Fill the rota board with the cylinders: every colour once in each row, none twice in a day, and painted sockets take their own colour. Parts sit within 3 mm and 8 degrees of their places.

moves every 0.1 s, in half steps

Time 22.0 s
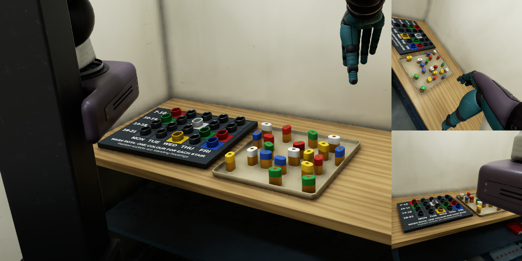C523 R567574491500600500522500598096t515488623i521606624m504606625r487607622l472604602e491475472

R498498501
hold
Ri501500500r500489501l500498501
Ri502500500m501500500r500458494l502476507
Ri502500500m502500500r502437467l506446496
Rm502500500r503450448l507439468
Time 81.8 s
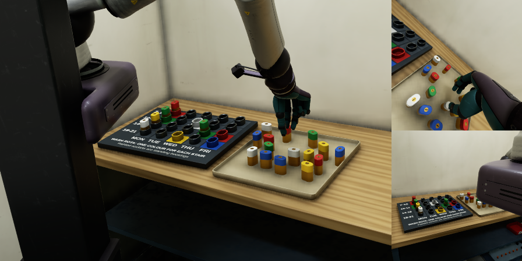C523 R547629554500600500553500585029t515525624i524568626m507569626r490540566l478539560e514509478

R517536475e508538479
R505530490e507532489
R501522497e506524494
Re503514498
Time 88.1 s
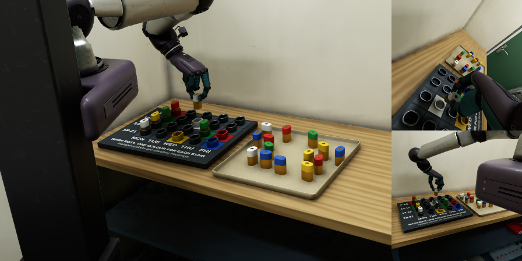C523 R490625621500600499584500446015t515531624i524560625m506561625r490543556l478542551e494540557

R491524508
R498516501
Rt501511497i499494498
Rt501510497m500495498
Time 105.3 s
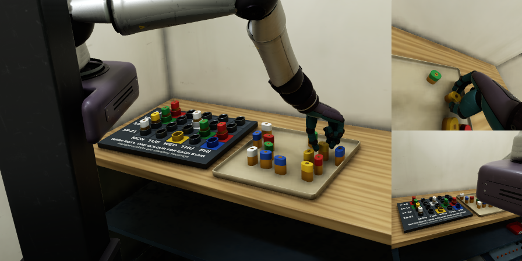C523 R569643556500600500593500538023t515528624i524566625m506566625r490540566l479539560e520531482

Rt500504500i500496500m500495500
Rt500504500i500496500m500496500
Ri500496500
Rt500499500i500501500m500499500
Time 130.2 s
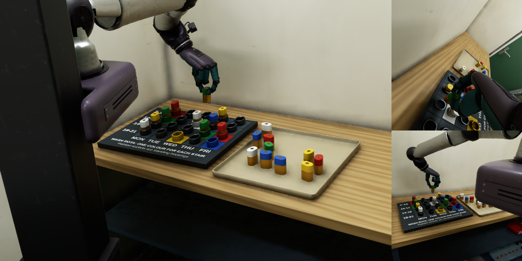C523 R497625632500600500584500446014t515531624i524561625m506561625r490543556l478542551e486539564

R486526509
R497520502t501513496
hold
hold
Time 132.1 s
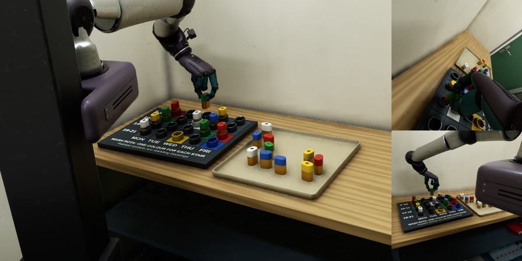C523 R496630633500600500584500446015t515531624i524561625m506561625r490543556l478542551e483543566

R501534497
R500534496
R498530497
R501528497
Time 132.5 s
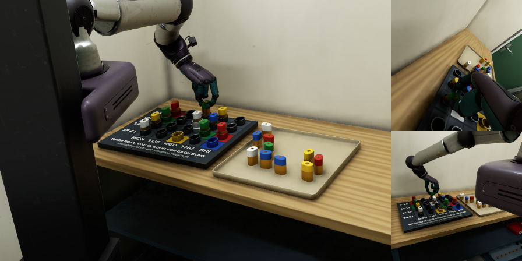C523 R496636633500600500583500445015t515531624i524561625m506561625r490543556l478542551e481547566

R501526497
R501518497
hold
hold
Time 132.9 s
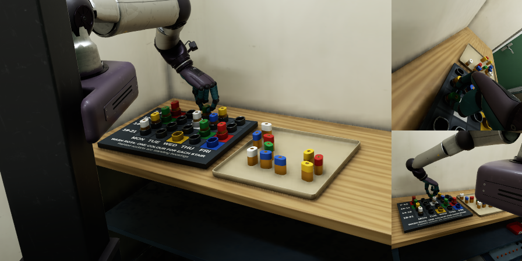C523 R496639633500600500583500445015t515531624i524560625m506560625r490543556l478542551e480550567

hold
Rt501506498i499498499m500497499
R501500497t501500500i500500501m500500501
R501498497t500498500i500502500m500502500
R499490498t500496500i500504500m500504500
R500472496t500496500i500505500m500505500
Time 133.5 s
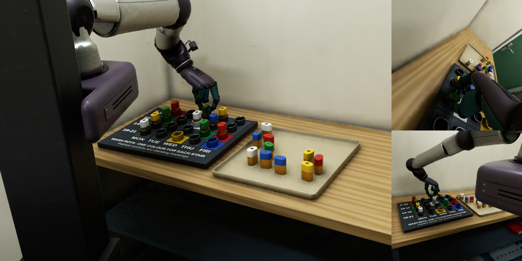C523 R496639633500600500583500445021t515527624i524563625m506563625r490543556l478542551e480549567

R502454492i500504500m500504500
R515442474504498500500t500499500i500503500m500503500r500498503l500499504
R530440450i500502500m500502500r500499503l500499503
R551454423507496496500i500502500m500502500r500498506l501498506e588446430
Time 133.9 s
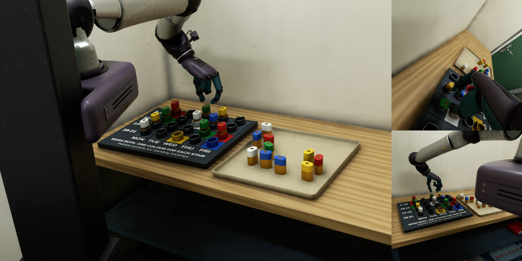C523 R500629628501600502584500446027t515525624i524567625m506567625r490542559l478540554e487542563

R563470401507494496500r500499503l500500503
R570486390508494495500l500500503
R571494387508494495500r500500502l500500502
R571498387508494495500e569466400
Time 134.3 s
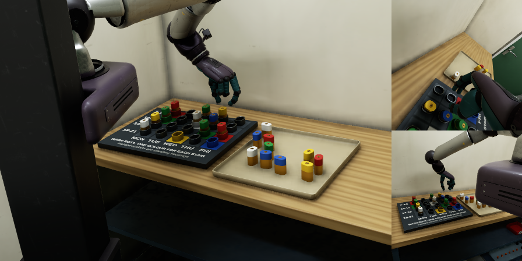C523 R512627610504600507586500449028t515525624i524568625m506568625r490541562l478540558e503533546

R571500387508494495500r500500502e564470391
R572498389508494495500r500500502l501500501
R571500387508494495500r500500502
R571498387508494495500
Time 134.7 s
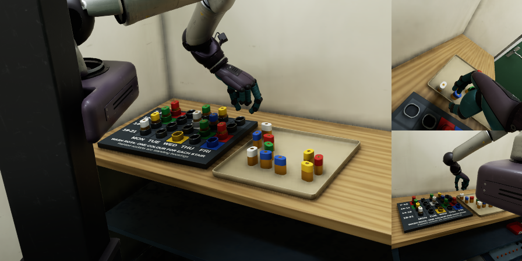C523 R525627591507599513588500452028t515525624i524568625m506568625r490541565l479540559e513527527

R571500387508494495500r500499501l500499501
R571498387510494496500e525472385
R571500387510494496500e517474385
R571498387508494495500e510474385
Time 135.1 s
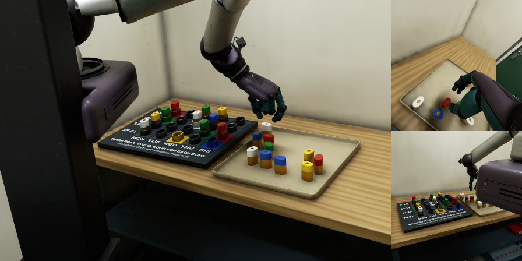C523 R538627572509598519590500456028t515525624i524568625m506568625r490540566l478539560e518522508

R569500388508494495500e503478389
R570498390508494495500
R569500388510494496500
R568500391511494495500
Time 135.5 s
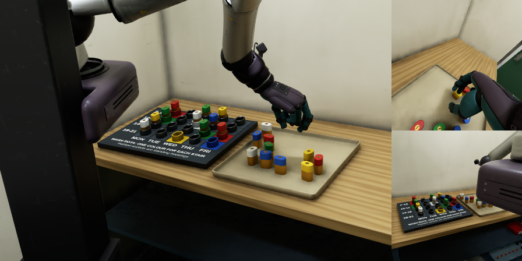C523 R551627553511596524591500459028t515525624i524568625m506568625r490540566l478539560e518517488

R564504396510494496500e483492402
R553514412507496496500
R543524430
R526532455
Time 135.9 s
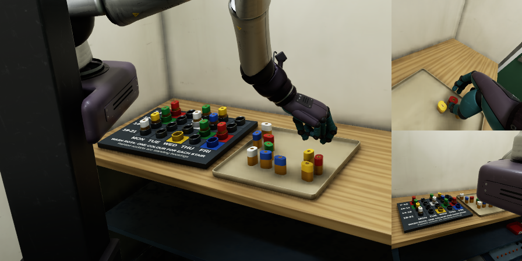C523 R561630538512595528592500461028t515525624i524568625m506568625r490540566l478539560e516517474

R513536475502500499500
R504530491
R500522496
hold
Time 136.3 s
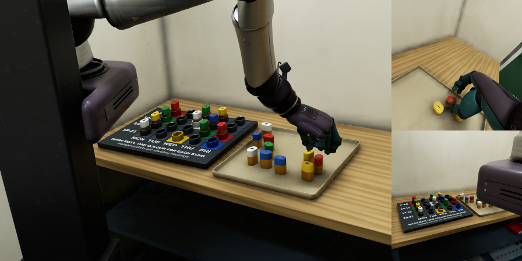C523 R562635536512595529592500461028t515525624i524568625m506568625r490540566l478539560e516521472

hold
R498500501
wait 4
R497498502
hold
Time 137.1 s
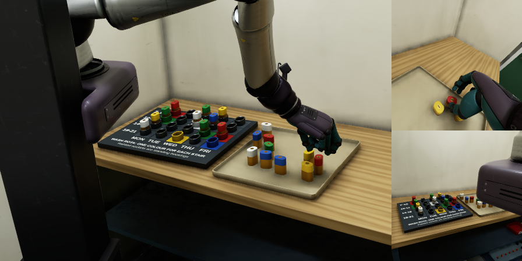C523 R562636536512595529592500461028t515525624i524568625m506568625r490540566l478539560e517522473

hold
hold
R497512499e501514494
R497524499e504528500
R497532499e506532501
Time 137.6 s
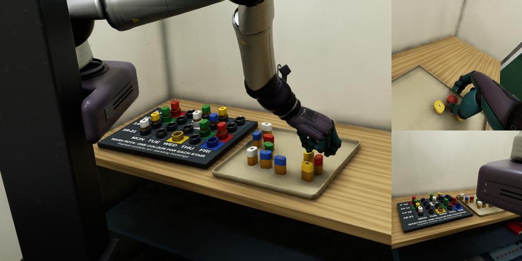C523 R562638537512595529592500461028t515525624i524568625m506568625r490540566l478539560e517524472

R498532501e506532506
R498528501
R497522499
hold
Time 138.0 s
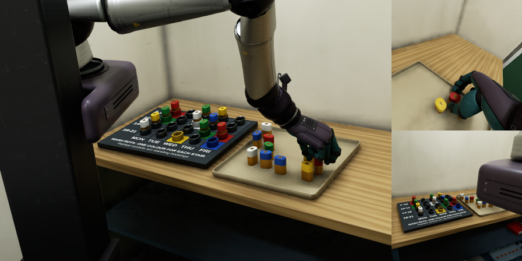C523 R562643537512595529592500461028t515525624i524568625m506568625r490540566l478539560e518528473

hold
R499500498
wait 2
Rt500504500i500495500m500495500
hold
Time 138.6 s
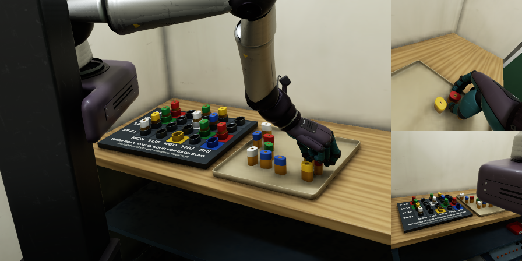C523 R562644537512595529592500461026t515526624i524567625m506567625r490540566l478539560e518529473

Rt500504500i500495500m500495500
Rt500504500i500496500m500496500
hold
Rt500499500i499500500m500499500
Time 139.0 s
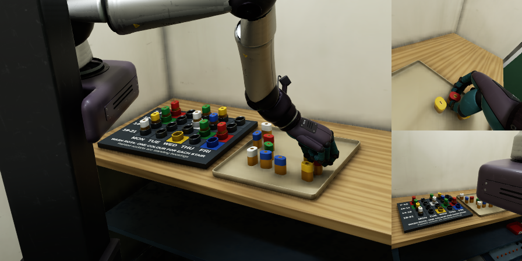C523 R562644537512595529592500461017t515530624i524562626m506562625r490540566l478539560e518529473

Rt501507498i499497499m500497498r500500499l500501499
Rt501515495i499493498m499493497r500500497l501500497
R498496501t502519494i499491497m499492496l501501497
R498476501r500500497
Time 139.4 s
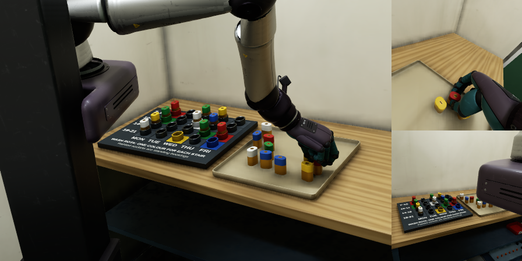C523 R562644537512595529592500461015t515531624i524561625m506561625r490540563l479539557e518529473

R497452502i498491497m500491497r500500497l501501497
R490422504e487436491
R479406511500502500500r500500497l500500498e484428493
R454412532500504500500i499491497r500501497l500500498
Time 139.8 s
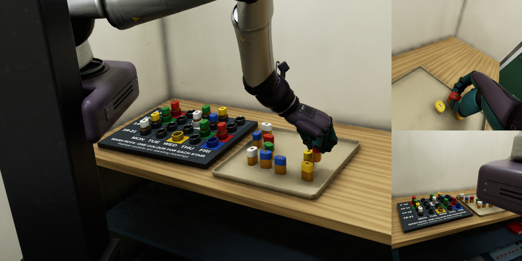C523 R561635537512595529592500461014t515531624i523561625m506561625r490540560l479540555e516520472

R426434551500506500500t501516495m500493497l500500498
R403460568500506500500i499492497r500501498l500501498
R393480577500508500500t501515496i499492498l500501498e514504567
R386490579498508501500i499493498m499493497r499501499e516520575
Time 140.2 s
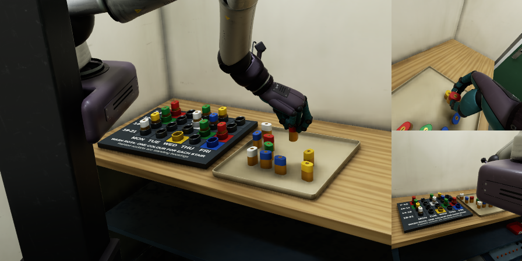C523 R549624546513595528591500458015t515531624i524561625m507561625r490541557l479541552e516514480

R385496580498508501500t501514496r499501499l500501499e517530584
R386496579500508500500t501513496m499494497e514532593
R386496579500508500500t501512496i499494498r500501499e509534601
R386496579500508500500t501511497m500495498r500502499e504536604
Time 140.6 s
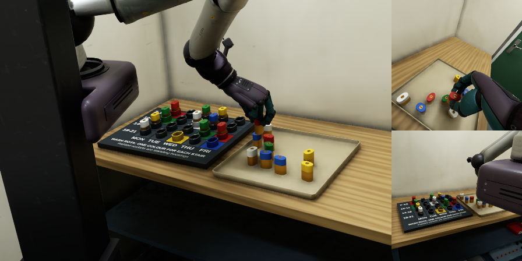C523 R527623562515595527588500453015t515531624i524561625m506561625r490542556l478542551e519520496

R386496579500506500500i499495498e497540608
R386496579500506500500
R385498577500508500500
R387498576500508500500
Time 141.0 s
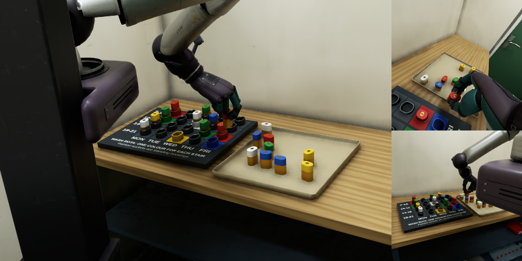C523 R507623576516595526586500449015t515531624i524561625m506561625r490543556l478542551e517527516

R392498573500508500500t501513496i499494498e466544611
R406504564
R422510552501504502500
R447520536
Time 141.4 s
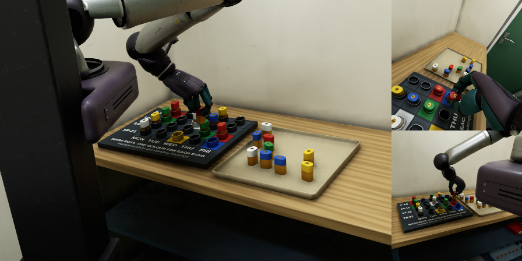C523 R490624588517595526584500446015t515531624i524561625m506561625r490543556l478542551e511534533

R468526520i499493498m500494497
R485526510
R492520503
R497512499
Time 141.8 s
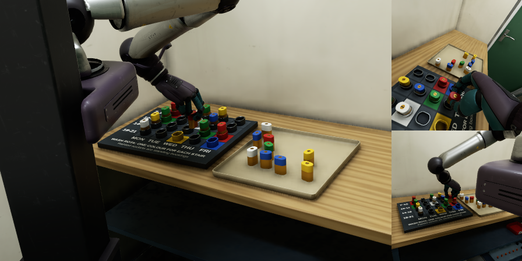C523 R486628590517595526584500445015t515531624i524561625m507561625r490543556l478542551e508537538

Rt501513496
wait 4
R501498497
hold
hold
R501498497
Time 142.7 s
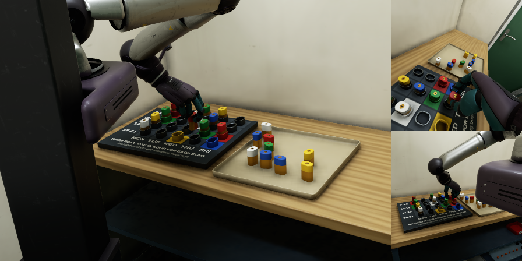C523 R486629590517595526584500445015t515531624i524561625m507561625r490543556l478542551e508538538

hold
hold
R498510497500502500500
R498522497499504498500
R498532497e494528509
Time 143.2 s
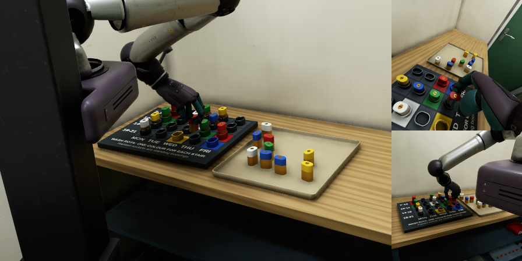C523 R486631590517595525583500444015t515531624i524561625m507561625r490543556l478542551e508539539

R498534497e496530505
R501532497
R501530497
R499528498
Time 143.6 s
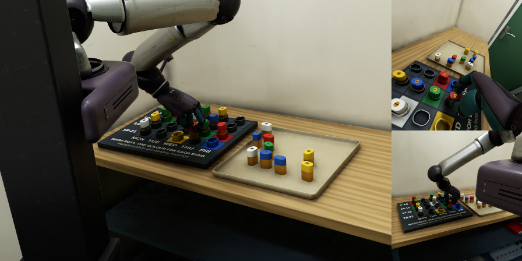C523 R486637590518595525583499444015t515531624i524561625m507561625r490543556l478542551e507544540

R499528498
hold
R501508497
hold
Rt501515496m499493498
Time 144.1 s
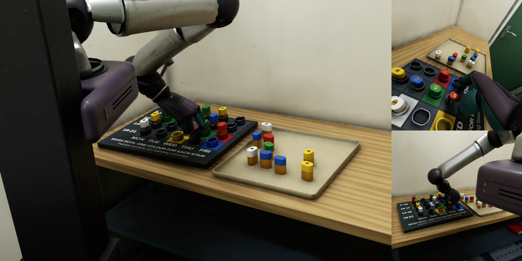C523 R486640590518595526583500444015t515531624i524561625m506561625r490543556l478542551e507545540

Rt501515495
Rt501512496i499495498m499495498
Rt500504499i500498499m500498499
R499500498t500499500i500501500m501501500
R498496497t500497500i500503500m501504500
R499490498t500496500i500505500m500505500
R501472497m500504500
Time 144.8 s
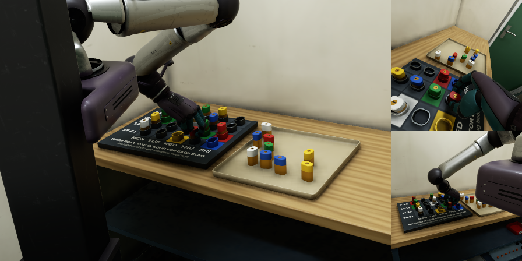C523 R486640590518595525583499444021t515528624i524563625m507564625r490543556l478542551e507545540

R503452493500498500500i500504500m500503500r500499502l500499501
R519440481499490503500m500502500r500496504l500500503
R539440464497480502500r500499505l500499504
R560454446493470504500i500501501m500501501r500499503l501497504e542436412
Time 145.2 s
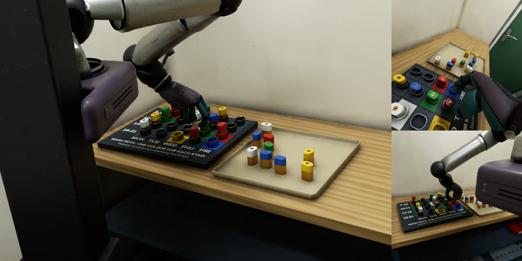C523 R489631588516595526586500448026t515526624i524567625m507567625r490541559l478541554e510537535

R573470433490462504500r500501504l501498505
R579484427489456505500
R581492426489454505500r500501503
R581496426488456503500r500500502l500500502e519434384
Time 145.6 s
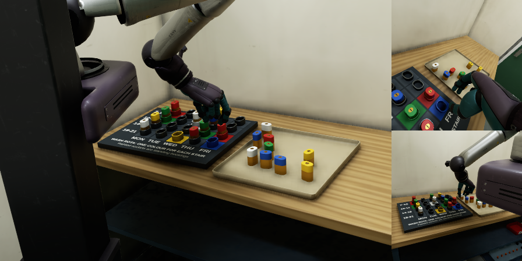C523 R502627576507597522596500471027t515526624i524568626m507568626r490542564l479539558e517525517

R581498426489456502500
R581498426489456502500r500499501
R581498426488456500500r500499501
R580498424488456500500e485442405
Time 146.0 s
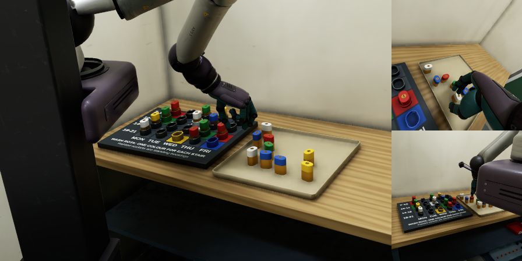C523 R516627563500599516600500497027t515526624i524568626m507568626r490541565l478539560e517514498

R579498427490456499500e481448410
R581498426489456497500e479454418
R579498427489456497500
R579498427491456496500
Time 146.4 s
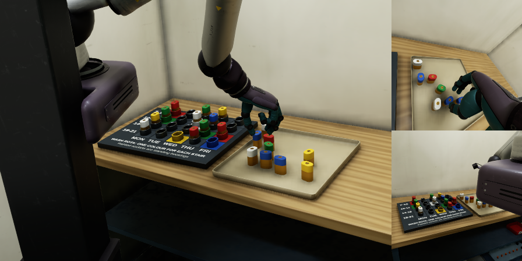C523 R531627550498600509597500524027t515526624i524568626m507568626r490540566l478539560e514505484

R579498427491456496500
R578500425490454495500
R577504428490456495500
R567514434492466495500
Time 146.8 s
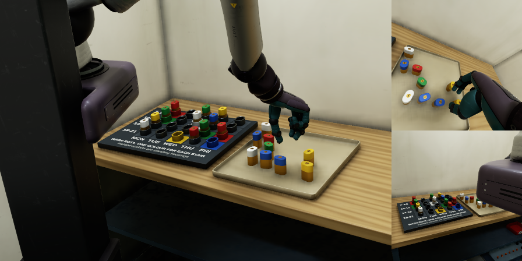C523 R543627539498600503588500547027t515526624i524568626m507568626r490540566l478539560e510501475

R556524446495476496500
R536532463
R520534480
R506530491e508536483
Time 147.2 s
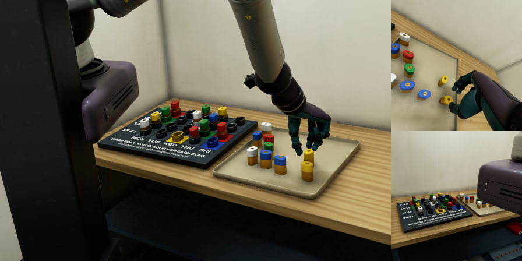C523 R553632530500600500581500559027t515526624i524568626m507568626r490540566l478539560e511506469

R501522497e506528487
R500512500
R498504501
hold
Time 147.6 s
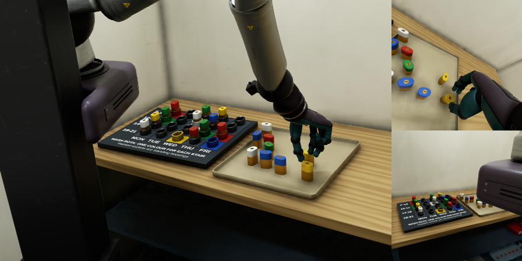C523 R554635529500600500581500559027t515526624i524568626m507568626r490540566l478539560e512510468

hold
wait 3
R497498502
hold
hold
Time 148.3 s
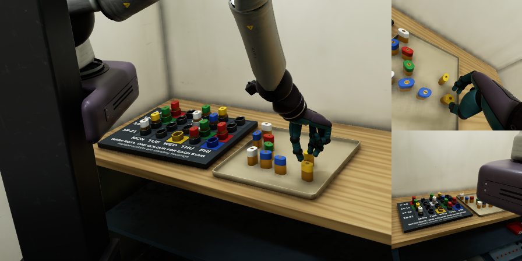C523 R553635530500600500581500559027t515526624i524568626m507568626r490540566l478539560e512510468

hold
R498512501500498500500
R498524501
R498532501
R498530501
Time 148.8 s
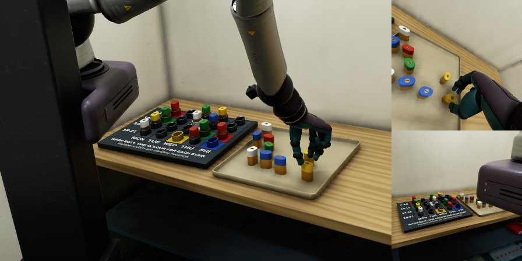C523 R553639530500600500581500559027t515526624i524568626m507568626r490540566l478539560e513513467

R497526499
R497520499
R497512499
hold
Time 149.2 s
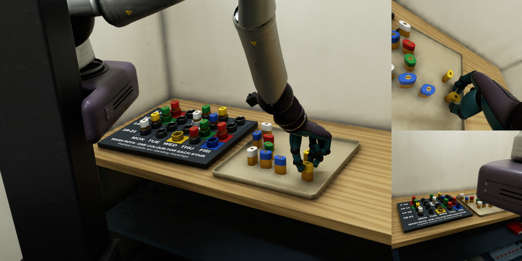C523 R553643530500600500581500559027t515526624i524568626m507568626r490540566l478539560e514517467

hold
hold
Rt500504501i500494500m500494500
hold
Rt500504500i500494499m500494499
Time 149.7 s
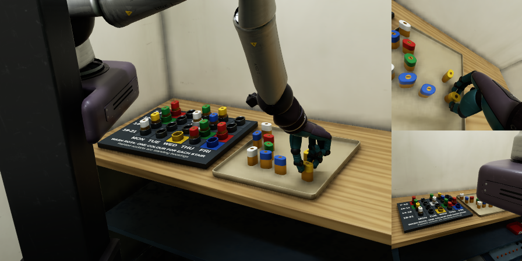C523 R553643530500600500581500559023t515527625i524565626m507565626r490540566l478539560e514517467

Rt500503499i500498499m500499499
Rt500506498i499496499m499497499l501500499
Rt501512497i499494499m499494498r500500497l501500497
Rt502518494i498490497m499490496
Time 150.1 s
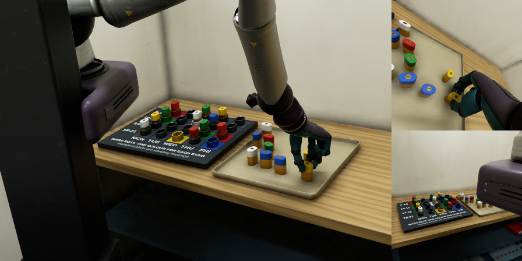C523 R553643530500600500581500559016t515530624i524561625m506562625r490540565l479539559e514517467

Rt502520494i498490497m500490496r500500497l501500497
R500496500t502518494m500491496r500500497l501500497
R498478501t502517495m500492497
R498452501t501515495i499492497m499493497r500500497l500500498
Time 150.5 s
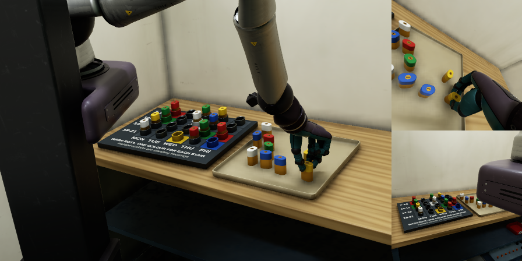C523 R553642530500600500581500559014t515531624i523561625m506561625r490540561l479539555e514516467

R492424505500504500500t501514496r500500497l500500498
R482406513500510500500t501513497i499493498m500494498l500501498
R457412537500520500500t501512497i499494498r500501498l500501498e476410553
R431432560500532500500m500495498e484424576
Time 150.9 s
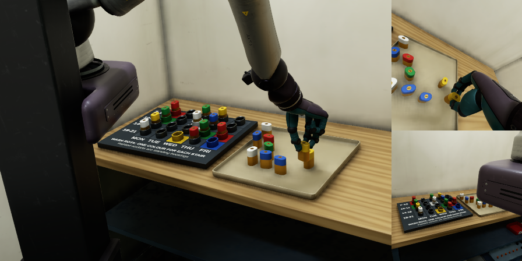C523 R551628532500600500584500555015t515531624i524561625m506561625r490540558l479540553e510502472

R408460579500542500500t501511497r500501499l500501499e497454596
R401480586498546501500t501509497i499495498r499501499e506478607
R396492589498546501500m500496498l500501499e511500611
R395496588498546501500t501509498i499496499r500501499l500501499e511514616
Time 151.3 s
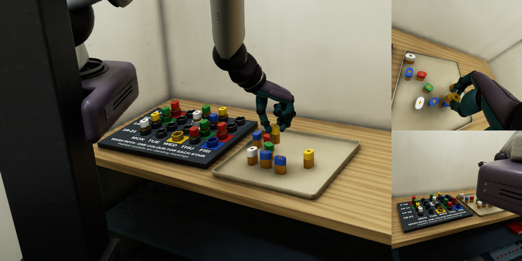C523 R535623547500600501595500531015t515530624i524560625m506561625r490542557l478541552e510496489

R393496589500546500500t501511497i499495499m500495498r500501499e509524620
R393496586500546500500t501513496i499494498e503530621
R395496588497546499500i499493498m500494498e498538624
R395496588498546501500t501512497r500501500e491544624
